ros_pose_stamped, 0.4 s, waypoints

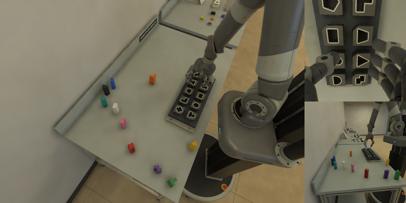R 243 -268 140, 5 -1 -100, 94 -33 5, 58, tips 0 -41 176, 30 39 178, 0 40 178, -30 39 178. Base. Camera 417 410 927, 7 -52 -85, -98 -19 3
pose: {position: {x: 0.2432, y: -0.2681, z: 0.1397}, orientation: {x: 0.814, y: 0.580, z: 0.020, w: 0.017}}
gripper: {position: 0.0577}
thumb: {thumb_x: 0.0000, thumb_y: -0.0414, thumb_z: 0.1756}
index: {index_x: 0.0303, index_y: 0.0391, index_z: 0.1780}
middle: {middle_x: 0.0000, middle_y: 0.0396, middle_z: 0.1783}
ring: {ring_x: -0.0303, ring_y: 0.0391, ring_z: 0.1778}
base: {forward: 0.0000, left: 0.0000, turn_left: 0.000}

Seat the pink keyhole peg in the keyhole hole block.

pose: {position: {x: 0.2869, y: -0.2190, z: 0.1389}, orientation: {x: 0.814, y: 0.581, z: 0.021, w: 0.015}}
gripper: {position: 0.0580}
thumb: {thumb_x: 0.0000, thumb_y: -0.0415, thumb_z: 0.1756}
middle: {middle_x: 0.0000, middle_y: 0.0399, middle_z: 0.1784}
ring: {ring_x: -0.0303, ring_y: 0.0387, ring_z: 0.1778}
base: {forward: -0.0001, left: 0.0000, turn_left: 0.000}
